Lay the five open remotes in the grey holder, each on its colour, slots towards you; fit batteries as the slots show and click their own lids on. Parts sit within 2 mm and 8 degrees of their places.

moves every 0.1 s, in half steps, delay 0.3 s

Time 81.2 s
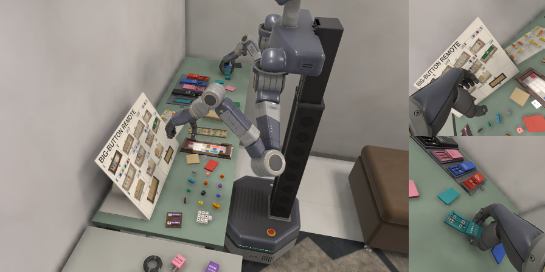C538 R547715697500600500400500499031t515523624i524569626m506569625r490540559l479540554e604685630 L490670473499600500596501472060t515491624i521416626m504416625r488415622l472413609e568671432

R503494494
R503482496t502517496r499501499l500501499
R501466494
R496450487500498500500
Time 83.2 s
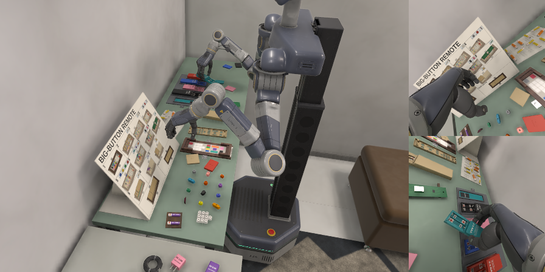C538 R507698643500600501435501424031t516523624i524569626m506569625r490543556l478542551e585682636 L490670473499600500596501472060t515491624i521416626m504416625r488415622l472413609e568671432

R446510417500464500500e425468515
R446514417500464502500e420468506
R448518419500464502500e419466500
R456526430500472500500
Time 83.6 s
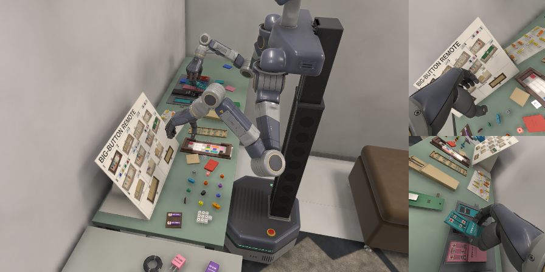C538 R494700625500600500459500409031t516523624i524569626m506569625r490543556l478542551e573678638 L490670473499600500596501472060t515491624i521416626m504416625r488415622l472413609e568671432

R468536444500480500500
R485538467500488502500
R500534490t501517496i498490497
R506520499
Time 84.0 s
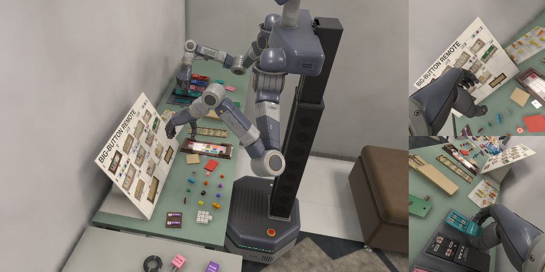C538 R484706610501600500481500402031t516523624i524569626m506569625r490543556l478542551e560674636 L489670473499600500596501472060t515491624i521416626m504416625r488415622l472413609e569671432

hold
hold
hold
R503502496
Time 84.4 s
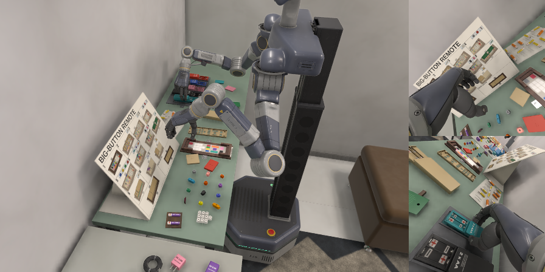C538 R483710609500600500482500402031t515523624i523569625m506569625r490543556l478542551e561676635 L490670473499600500596501472060t515491624i521416626m504416625r488415622l472413609e569671432

R501506496502500502500
R503508494
R505508497
R505510497
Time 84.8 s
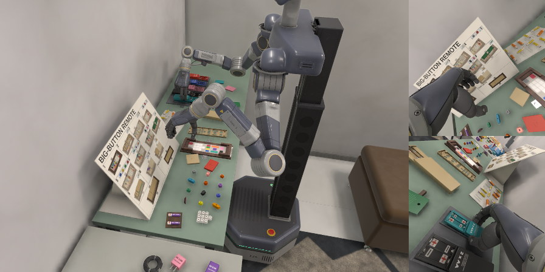C538 R483711609499600500482500402031t515523624i523569625m506569625r490543556l478542551e561676635 L490670473499600500596501472060t515491624i521416626m504416625r488415622l472413609e569671432

R505512497
R505510497
R505508497
R505508497
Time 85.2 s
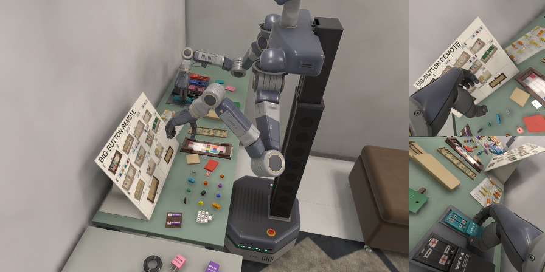C538 R483713609498600500482500402031t515523624i523569625m506569625r490543556l478542551e561677634 L490670473499600500596501472060t515491624i521416626m504416625r488415622l472413609e569671432

hold
hold
R505500497
R505494497
R505490497
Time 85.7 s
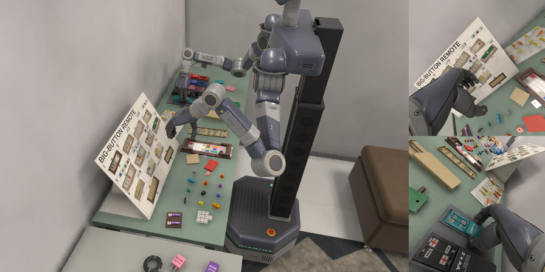C538 R483713609498600500482500402031t515523624i523569625m506569625r490543556l478542551e561677634 L490670473499600500596501472060t515491624i521416626m504416625r488415622l472413609e569671432

R505488495
R505492497
hold
hold
